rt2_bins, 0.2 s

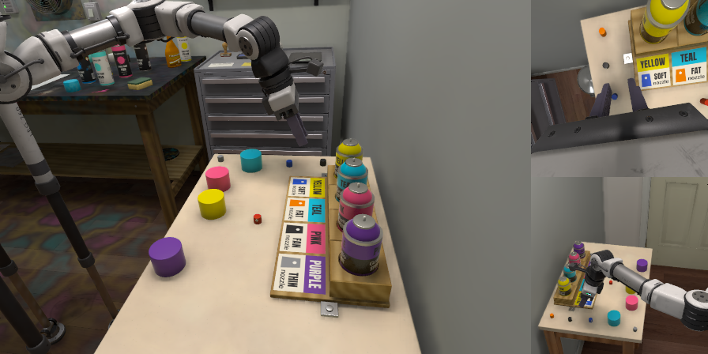R 872 -64 942, 37 -6 -93, -15 -99 0, 30. Camera 766 -722 1248, 3 85 -52, 100 -6 -6

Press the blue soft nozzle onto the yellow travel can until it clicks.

0 113 145 110 128 129 135 185
